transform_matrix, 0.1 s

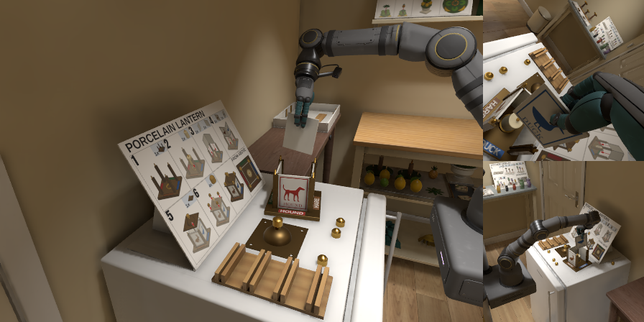R 520 -34 232, 8 3 -100, -8 100 2, 0, tips 13 33 104, 18 47 106, 3 44 104. Base. Camera 344 728 459, 39 -83 -40, -91 -41 -3
matrix: -0.993 -0.083 0.082 0.520 -0.081 0.996 0.029 -0.034 -0.084 0.022 -0.996 0.232; gripper: 0.000; thumb: 0.013 0.033 0.104; index: 0.018 0.047 0.106; middle: 0.003 0.044 0.104
base: 0.000 0.000 0.000

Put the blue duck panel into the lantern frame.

matrix: -0.985 -0.152 0.080 0.524 -0.150 0.988 0.035 -0.046 -0.084 0.022 -0.996 0.222; thumb: 0.012 0.045 0.100; index: 0.018 0.042 0.104; middle: 0.004 0.037 0.100
